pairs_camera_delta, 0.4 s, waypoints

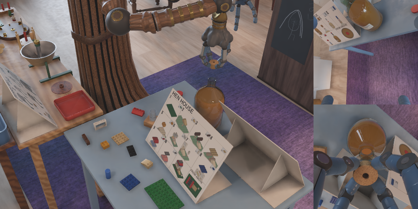R 257 -190 1592, -1 76 65, 43 59 -68, 34, tips 0 -27 178, 27 0 178, 0 26 178, -27 0 178. L 410 -454 1878, -22 96 -18, -93 -15 34, 195, tips 0 110 179, 110 0 179, 0 -110 179, -110 0 179. Base. Camera 1257, 0 -76 -65

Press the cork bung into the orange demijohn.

R: position x=+0 y=+11 z=+8 grip=-15 thumb thumb_x=+0 thumb_y=+30 thumb_z=-19 index index_x=-43 index_y=+1 index_z=-31 middle middle_x=-1 middle_y=-41 middle_z=-29 ring ring_x=+42 ring_y=-2 ring_z=-29 | L: position x=+0 y=+0 z=+0 | base forward=+0 left=+0 turn_left=+0.0
